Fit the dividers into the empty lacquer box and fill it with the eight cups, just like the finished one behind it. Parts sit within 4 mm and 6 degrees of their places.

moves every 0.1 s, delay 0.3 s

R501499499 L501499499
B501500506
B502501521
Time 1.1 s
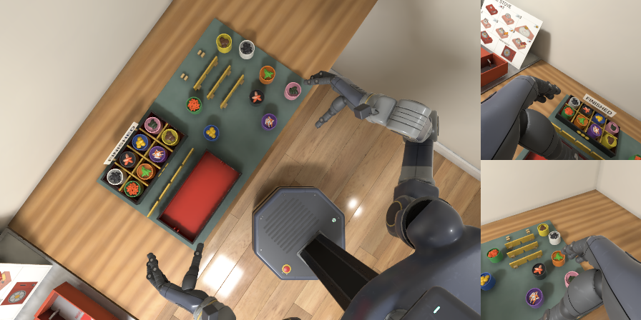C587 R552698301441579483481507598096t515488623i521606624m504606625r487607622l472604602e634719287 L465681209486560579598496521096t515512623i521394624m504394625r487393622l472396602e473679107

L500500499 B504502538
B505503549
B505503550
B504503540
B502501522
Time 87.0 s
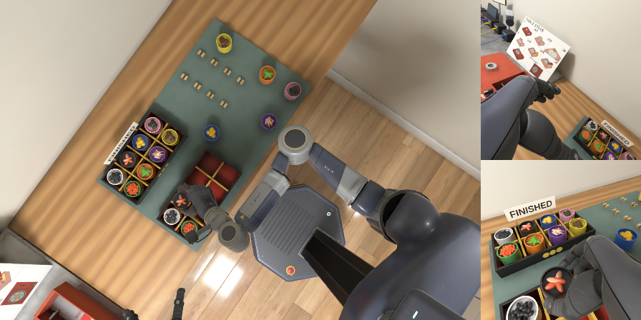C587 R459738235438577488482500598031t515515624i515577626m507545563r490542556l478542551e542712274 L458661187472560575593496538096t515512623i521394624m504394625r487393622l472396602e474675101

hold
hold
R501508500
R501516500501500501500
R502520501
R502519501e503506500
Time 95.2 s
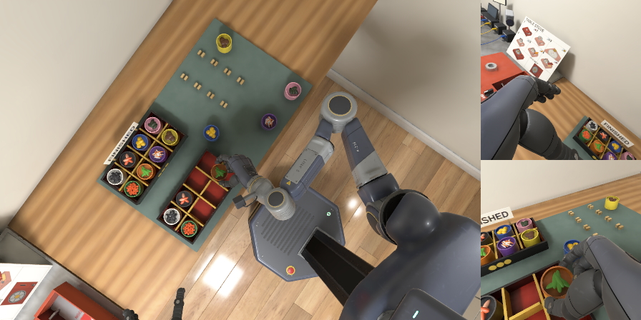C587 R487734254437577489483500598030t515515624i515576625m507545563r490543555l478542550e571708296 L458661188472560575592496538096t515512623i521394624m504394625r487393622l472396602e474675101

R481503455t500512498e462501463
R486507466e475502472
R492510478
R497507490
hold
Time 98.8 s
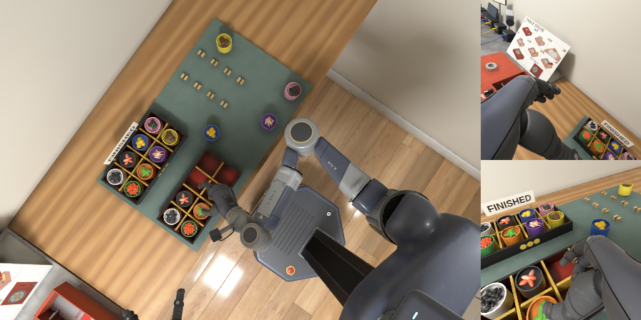C587 R474741239437577492488500599041t515508624i515584626m507544569r490541560l478540555e547711280 L458661187472560575593496538096t515512623i521394624m504394625r487393622l472396602e474675101

R508500554500507500500m500500501r500500502l500500502e533498520
R508500554501507500500e532497517
R508503553501507500500r500499501e530498514
R507508550500506500500r500499501e527501510
R505513536500505500500e519505505
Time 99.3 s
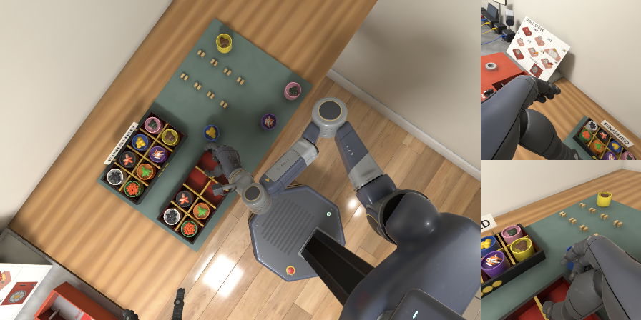C587 R478740269436577500501500600040t515509624i515584626m506543574r490541565l479539559e565710293 L458661187472560575593496538096t515512623i521394624m504394625r487393622l472396602e474675101

R504516521e511506501
R502511509
hold
hold
hold
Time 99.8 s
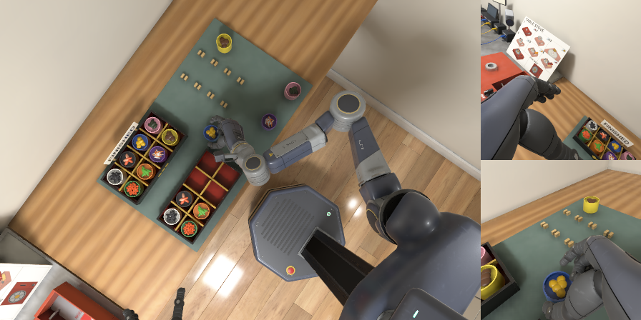C587 R481746289437577506509500600040t515509624i515584626m506543574r490540566l479539560e578711297 L458661188472560575593496538096t515512623i521394624m504394625r487393622l472396602e474675101

hold
hold
R501499499
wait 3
R501507499t500505501i500496500
R500513499500501500500
R500510500i500496500
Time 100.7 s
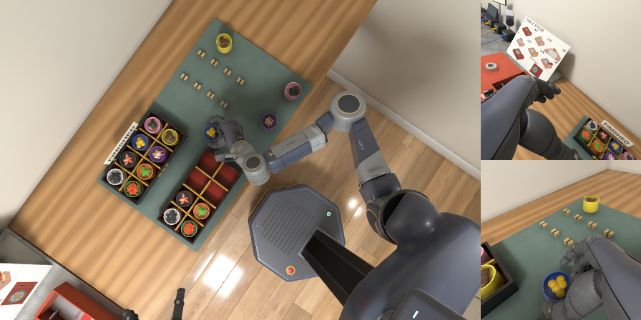C587 R481746289436577506509500600040t515509624i515584626m506543574r490540566l479539560e579711297 L458661188472560575593496538096t515512623i521394624m504394625r487393622l472396602e474675101

R501504500t500503500i500495500
R502501500i500495500
Rt500503500i500498500
Rt500502499i500497499
R501498500t500507499i500493499m500500498r500500498l500501498
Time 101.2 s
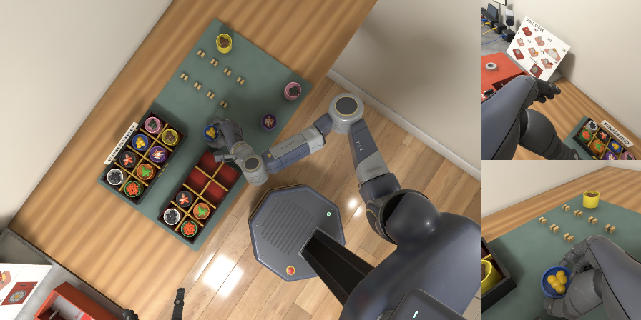C587 R481751289437577507510500599032t515514625i515579626m506543574r490540566l479539560e578714296 L458661188472560575593496538096t515512623i521394624m504394625r487393622l472396602e474675101

R501488500t500511498i501488498m500500497r500500497l501500497
R500476498t501511499m500500497r500500497l501501497e497488504
R498467491500498501500t501513498i501488498m500500497r500500497l501501497e492483504
R496463481500496500500m500500497r500500497e486482502
R492471468500493500500m500500497r500500497l500500498e479489496
R488483457500491500500t501512499m500500497r500500497l500500498e474493492
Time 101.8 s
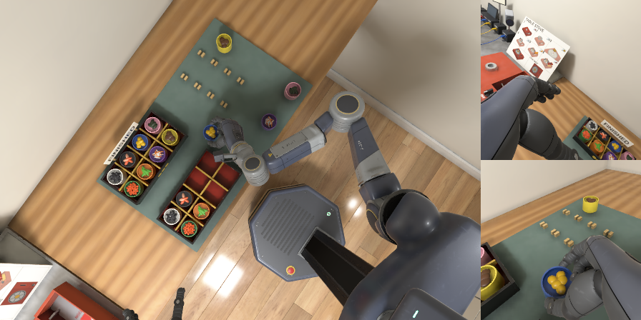C587 R481744288436577506510500600030t515515624i515577625m506543571r490540563l479540557e578711297 L458661188472560575593496538096t515512623i521394624m504394625r487393622l472396602e474675101

R487493452500490500500e472497489
R487498451500490500500m500500497r500501498l500501498e472499487
R487501453500491501500e473500485
R488503456500491501500e475501484
R492508466500493500500m500501498r499501498l500501498e483504488
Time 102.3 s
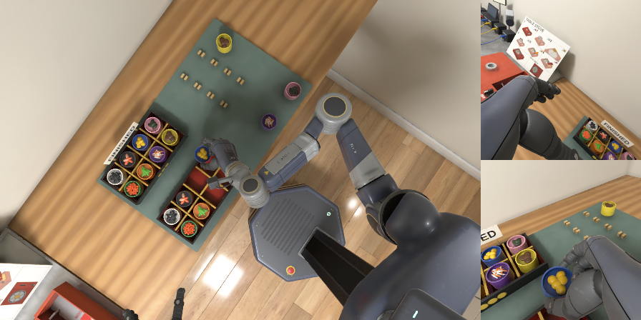C587 R475734268436577497495500600030t515515624i514577625m506543566r490540559l479540553e566706295 L458661188472560575592496538096t515512623i521394624m504394625r487393622l472396602e474675101

R496510479500495500500e490505491
R499506491
R501502498m500501499r500502499
R501500500
hold
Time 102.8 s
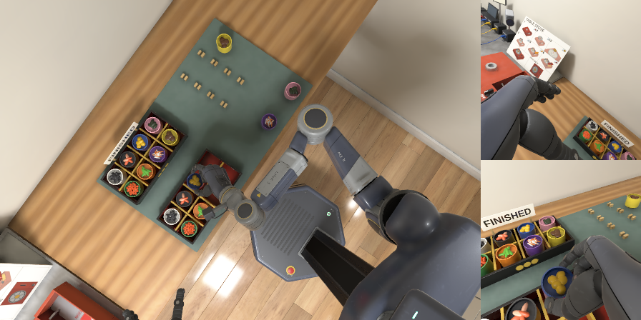C587 R469737249437577489482499598030t515515624i514577625m506544563r490542556l478542551e555707288 L458661187472560575593496538096t515512623i521394624m504394625r487393622l472396602e474675101

R501500500
R501507500500500499500
R500515500501500499500
R500519500
R501520501e501507497
R501517501500500500500
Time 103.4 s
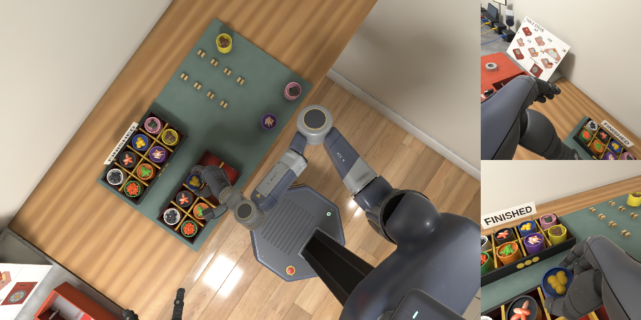C587 R469739249438577489482500598031t515515624i514577625m506545562r490543555l478542551e555708287 L458661187472560575593496538096t515512623i521394624m504394625r487393622l472396602e474675101

R502513500
R502507500
R501502500
hold
hold
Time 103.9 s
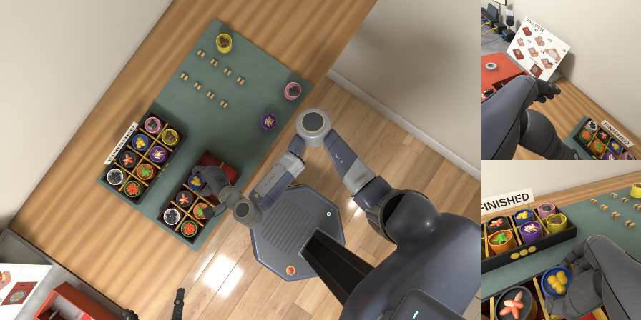C587 R468749249438578489482499598031t515515624i514577625m506545562r490543555l478542551e556712286 L458661188472560575593496538096t515512623i521394624m504394625r487393622l472396602e474675101

R501500500t500509499i502491499
Rt500503500i501497500
R501499500t500499500i500501500
R501497500t500498500i499502500
R502489501t500497500i499503500
R506480504t500496500i500504500e501490505
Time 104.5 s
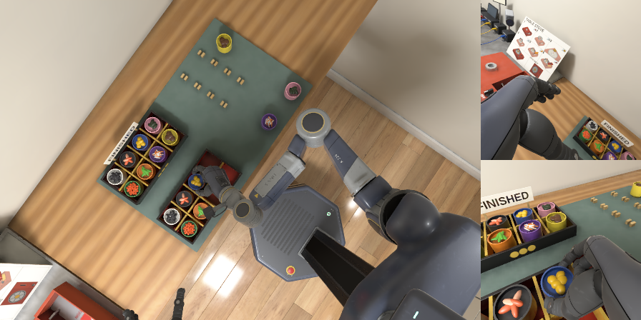C587 R468749249438578489482499598031t515515625i515577625m506545562r490543555l478542551e556712286 L458661188472560575593496538096t515512623i521394624m504394625r487393622l472396602e474675101

R517478514t500496500i500505500m500499505r500498504l500498504e514489514
R530483524m500498507r500499503l500499503e529492521
R537490530i501502500m500499508r500498506l501498505e541496524
R539496532500501500500m500500506e547499522
R539498533m500500505l500500502e552499519
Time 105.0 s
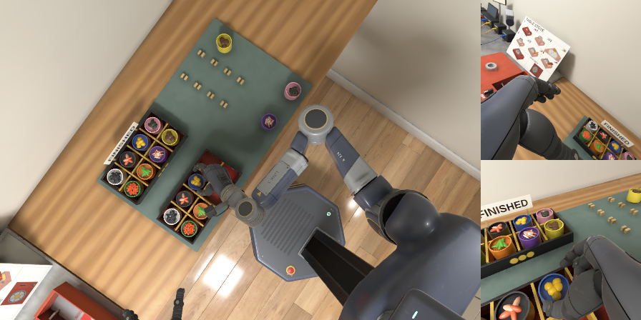C587 R471743252438578489482499598038t515510625i514582625m506545563r490543556l478541551e558709289 L458661187472560575593496538096t515512623i521394624m504394625r487393622l472396602e474675101

R540500532r500500502l500500502e557498516
R540500532499500499500r500500502l501499502e559496511
R539499532r500500502l501499503e561494506
R539499532r500500502e563492500
R540500532r500500502e566490494
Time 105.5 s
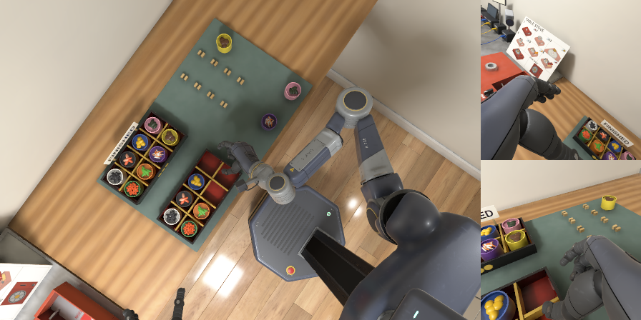C587 R492740268438578490483499599040t515509625i515584625m506543574r490541562l478540557e585708300 L458661188472560575593496538096t515512623i521394624m504394625r487393622l472396602e474675101

R540500532500501500500e564488488
R539501532e563485483
R537505531e558486478
R534508528e549488476
R525512520
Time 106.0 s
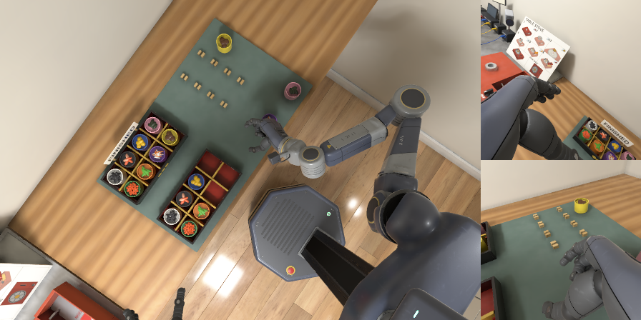C587 R514740286438578490483500599040t515509625i515584625m506543574r490541566l479539559e620703298 L458661188472560575593496538096t515512623i521394624m504394625r487393622l472396602e474675101

R515515511
R506511505
hold
hold
hold
